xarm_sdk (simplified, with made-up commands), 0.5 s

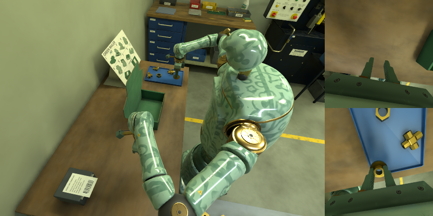R 350 -464 878, -1 0 -100, -2 -100 1, 25. L 441 230 946, 0 -1 -100, -4 -100 1, 30. Base. Camera 345 559 1609, 6 -67 -74, -98 -16 7
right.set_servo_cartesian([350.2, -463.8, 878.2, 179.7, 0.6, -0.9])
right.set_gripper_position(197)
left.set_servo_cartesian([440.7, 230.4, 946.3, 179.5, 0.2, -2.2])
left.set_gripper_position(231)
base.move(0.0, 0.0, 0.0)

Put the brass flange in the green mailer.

right.set_servo_cartesian([438.4, -351.5, 927.7, 179.7, 0.6, -0.9])
right.set_gripper_position(6)
left.set_servo_cartesian([441.4, 230.5, 945.6, 179.5, 0.3, -2.2])
